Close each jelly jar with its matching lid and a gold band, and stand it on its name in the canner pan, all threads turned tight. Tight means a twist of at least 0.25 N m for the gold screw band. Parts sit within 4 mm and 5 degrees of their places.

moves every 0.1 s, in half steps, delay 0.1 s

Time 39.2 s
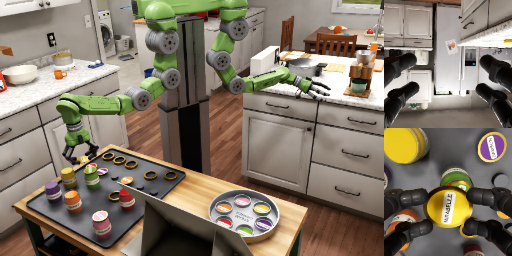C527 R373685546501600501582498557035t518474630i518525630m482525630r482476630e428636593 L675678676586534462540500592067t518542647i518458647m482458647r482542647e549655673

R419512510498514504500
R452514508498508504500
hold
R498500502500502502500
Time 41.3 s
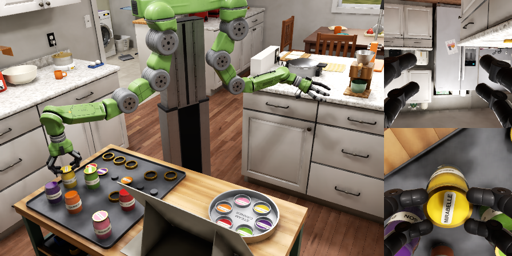C527 R358698549500600500588500548035t519474630i518525630m482525630r482476630e421639592 L675678676586534463540500592067t518542647i518458647m482458647r482542647e549655673

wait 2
Ri500499500m500499500r500502500
Rt500499500i500499500m500499500r500501500
Ri500501500m500501500r500499500
Rt500498500i500502500m500502500r500498500
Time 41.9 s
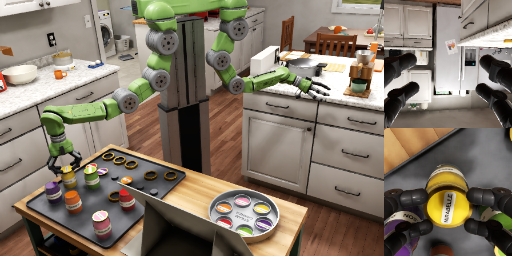C527 R358698549500600500588500548036t519474630i518525630m482525630r482476630e422639592 L675678676586534463540500592067t518542647i518458647m482458647r482542647e549655673

Rt500497500i500503500m500503500r500497500
Rt500497500i500504500m500504500r500496500
Rt500495500i500504500m500506500r500494500
Rt500497500i500504500r500494500
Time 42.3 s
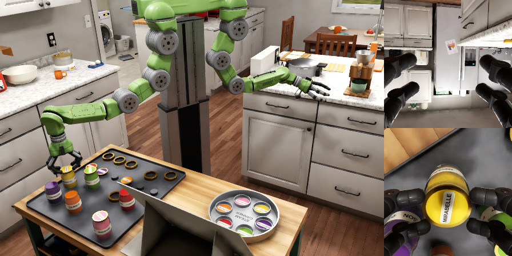C527 R358698549500600500588500548044t519470630i518529630m482529631r482472630e421639592 L675678676586534463540500592067t518542647i518458647m482458647r482542647e549655673

Rr500496500
hold
R504492508500498500500
R509478518500496500500
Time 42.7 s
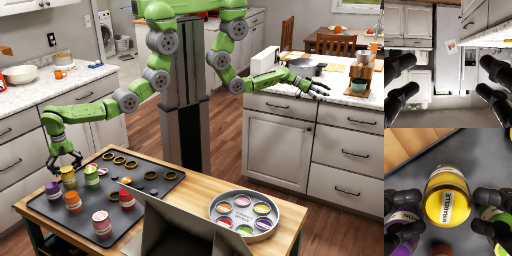C527 R358697549500600500587500549048t519468630i518532630m482532631r482468630e422639592 L674678676586534463540500592067t518542647i518458647m482458647r482542647e549655673

R520474541500492500500
R535482568500486500500
R548494588500482500500
R552502596500480500500
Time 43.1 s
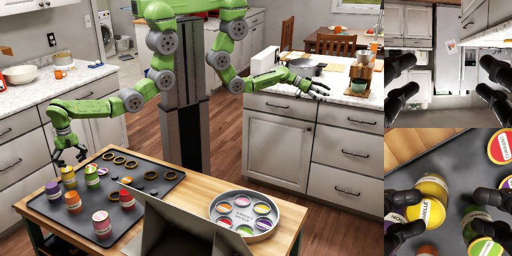C527 R364694561499600500583501556048t519468630i518532630m482532631r482468630e430642600 L674678676586535463540500592067t518542647i518458647m482458647r482542647e549655673

R550520592502480498500e564516555 Le500502500
R542544582502480498500
R531558559502482498500
R517562531502486498500
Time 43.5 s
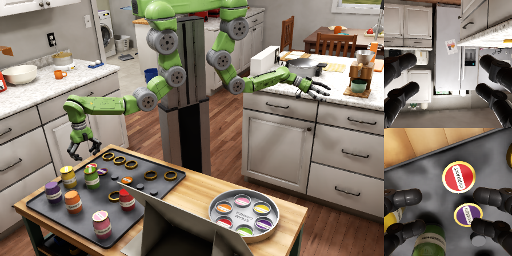C527 R372699576500600500575501566048t519468630i518532630m482532631r482468630e440645609 L675678677586534463540500592067t518542647i518458647m482458647r482542647e549655673

R506546510
R500524502500498500500
hold
hold
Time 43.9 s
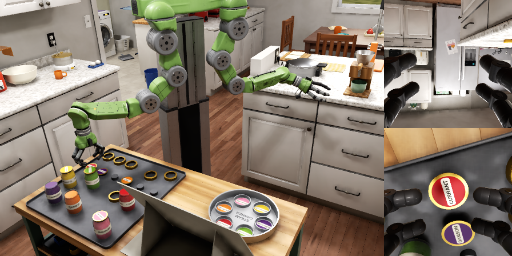C527 R373707578500600500572500569048t519468630i518532630m482532631r482468630e443649611 L674678676586534463540500592067t518542647i518458647m482458647r482542647e549655673

hold
R500512502
R498526504
R498534504
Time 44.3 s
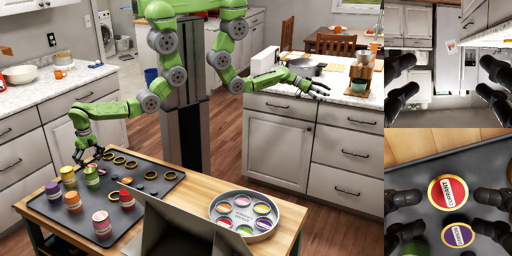C527 R374710578500600500572500569048t519468630i518532630m482532631r482468630e443649611 L675678677586535463540500592067t518542647i518458647m482458647r482542647e549655673

R498532504
R498526502
R500516502
R502506500
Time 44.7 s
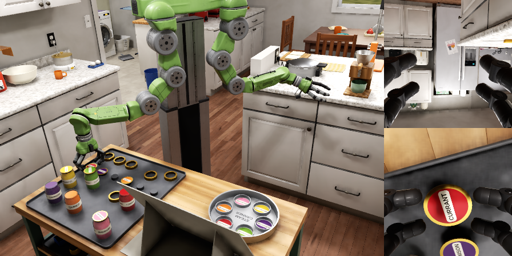C527 R373715579500600500572500569048t519468630i518532630m482532631r482468630e443651611 L675678676586534463540500592067t518542647i518458647m482458647r482542647e549655673

hold
hold
hold
Rt500505500i500494500m500494500r500506500
R500500502t500510500i500490500m500490500r500510500
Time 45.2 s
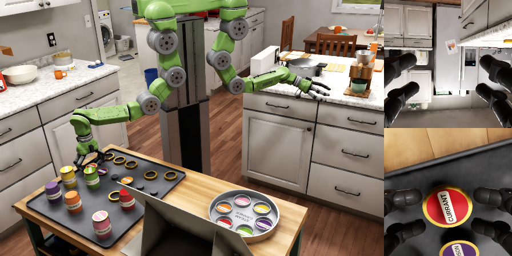C527 R373715579500600500572500569046t519469630i518531630m482531631r482469630e443651611 L675678677586534463540500592067t518542647i518458647m482458647r482542647e549655673

Rt500502500i500495499m500495499r500505499
Rt500501500i500499500m500499500r500501500
Rt500498500i500499500m500499500r500501500
Rt500502500i500496500m500495499r500505499
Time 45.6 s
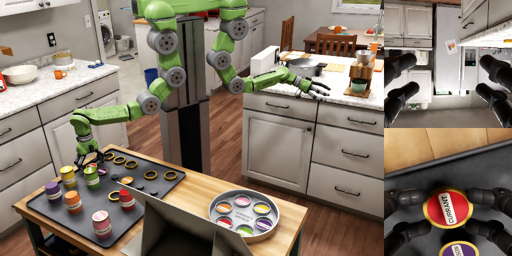C527 R373716579500600500572500569037t519473630i518526630m482526630r482474630e443651611 L675678677586534463540500592067t518542647i518458647m482458647r482542647e549655673

Rt500503499i500494498m500494498r500506498
Ri500495498
Rm500495498
hold
R500484500500498500500i500496499
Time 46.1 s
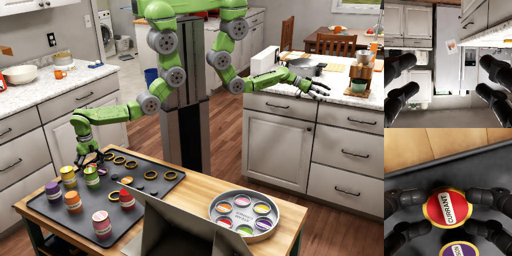C527 R373716579500600500572500569034t519474630i518524630m482524630r482474630e443651611 L675678677586534463540500592067t518542647i518458647m482458647r482542647e549655673

R500460500
R504430494500494500500
R511404486500490500500
R523396471500488500500
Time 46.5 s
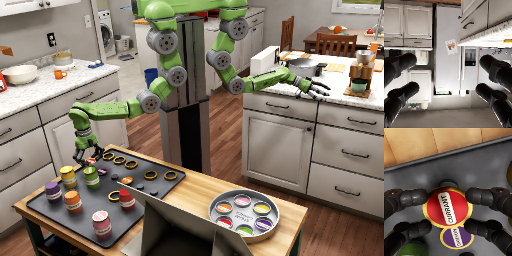C527 R374703578499600500569500572034t519474630i518524630m482524630r482474630e444647611 L675678677586534463540500592067t518542647i518458647m482458647r482542647e549655673

R538402452500488498500
R553422434502486498500
R562444421502486498500
R570468411500486498500
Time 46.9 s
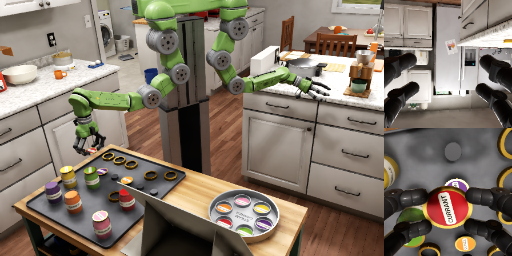C527 R384687566499600500562500578034t519474630i518524630m482524630r482475630e446641608 L675678677586534463540500592067t518542647i518458647m482458647r482542647e549655673

R572484405500488498500
R574496405500488498500
R574500407498488498500
R574500407498486498500
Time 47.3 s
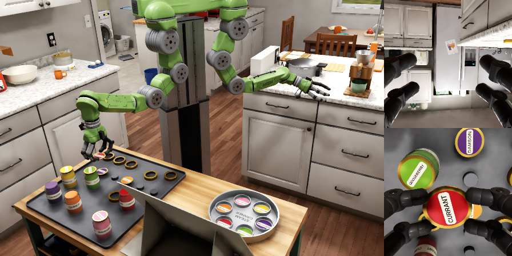C527 R399685546500600501555500583034t519474630i518524630m482524630r482475630e448641602 L675678676586535463540500592067t518542647i518458647m482458647r482542647e549655673

R574498407498486500500
R574498405498488500500
R574500407498488498500
R572500407498486498500
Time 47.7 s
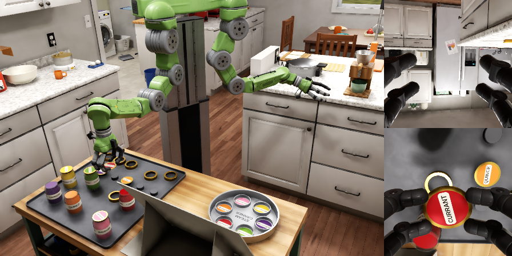C527 R414685527500600501548499588034t519474630i518524630m482524630r482475630e449640592 L675678676586535463540500592067t518542647i518458647m482458647r482542647e549655673

R572502407498486500500
R564506419498488500500
R549512438498492500500
R530512463
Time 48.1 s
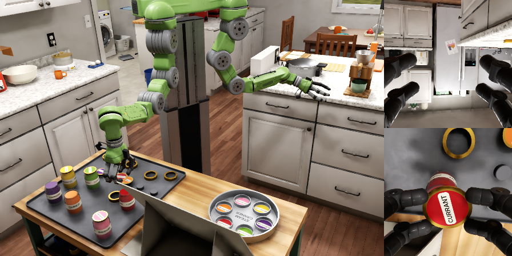C527 R426686510499600501540499592034t519474630i518524630m482524630r482475630e451639581 L675678676586535463540500592067t518542647i518458647m482458647r482542647e549655673

R513506487
hold
hold
hold
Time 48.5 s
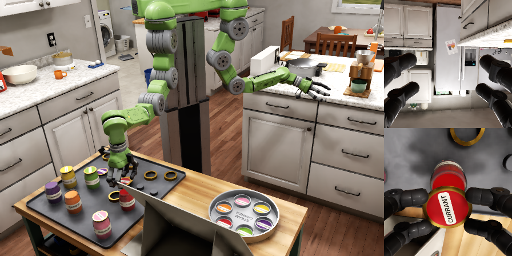C527 R428687508500600501540500592034t519474630i518524630m482524630r482475630e451639580 L675678676586535463540500592067t518542647i518458647m482458647r482542647e549655673

hold
hold
hold
R498498502
hold
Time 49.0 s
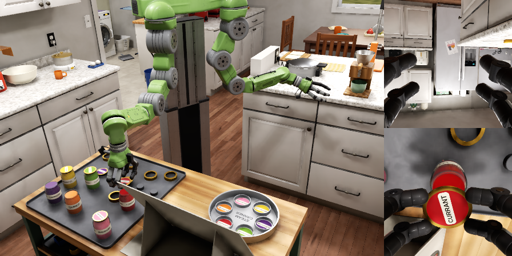C527 R428687508500600500540500592034t519474630i518524630m482524630r482475630e451639580 L675678676586535463540500592067t518542647i518458647m482458647r482542647e549655673

hold
hold
R498516504
R498532506
